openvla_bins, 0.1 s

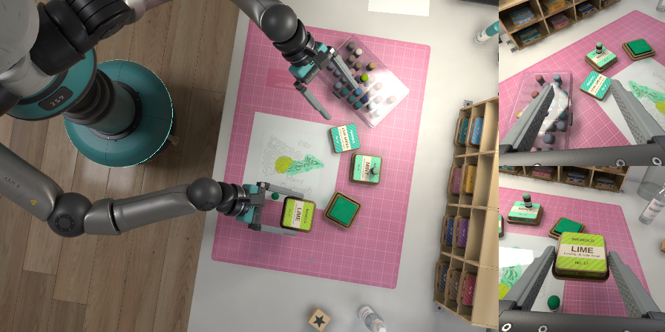R 102 109 1032, 84 23 49, -19 97 -12, 74. L 197 -147 996, 62 56 56, -66 75 -2, 80. Camera 1116, 1 -4 -100

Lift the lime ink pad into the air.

123 121 126 123 127 116 207 119 139 124 129 127 141 255
